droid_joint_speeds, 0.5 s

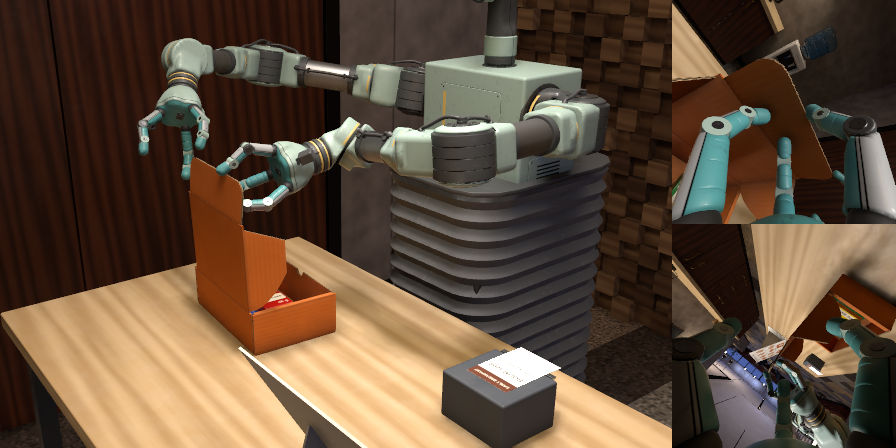R joints 102 56 -91 84 -78 66 17, 626 -252 281, 43 62 -65, -90 32 -28, 106, tips 0 -61 146, 53 30 147, -53 30 147. L joints 93 15 -98 110 44 -105 -45, 638 -27 271, 97 -12 -20, 21 6 98, 43, tips 0 35 148, 23 -13 145, -23 -13 146. Torso joints 296. Base. Camera 1233 1084 657, -56 -76 -34, -80 59 -1

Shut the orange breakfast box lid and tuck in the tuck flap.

[0.00, 0.00, 0.00, -0.01, 0.00, 0.00, -0.01, 0.25, 0.000, 0.000, 0.000, 0.000, 0.000, 0.000, 0.000, 0.000, 0.000, -0.28, -0.02, -0.24, -0.07, -0.86, -0.20, 0.31, 0.85, 0.000, -0.001, -0.002, -0.003, -0.001, -0.001, 0.000, 0.002, -0.001, 0.000, 0.000, 0.000, 0.000]
